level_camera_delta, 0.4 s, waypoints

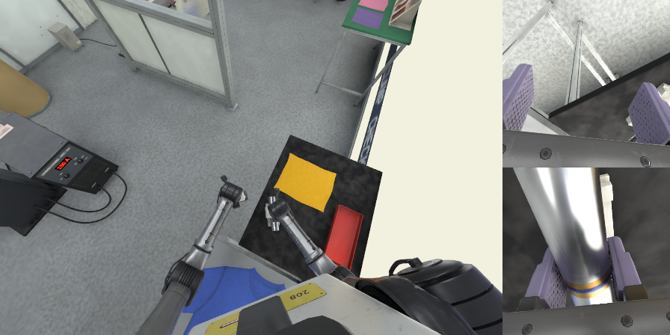R 116 908 94, -1 100 0, 100 1 8, 41. L -80 838 149, 0 100 0, 95 0 31, 94. Base. Camera 954, 0 93 36, 100 0 0

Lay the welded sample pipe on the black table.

R550472557499518499490 L500500500 B500500500
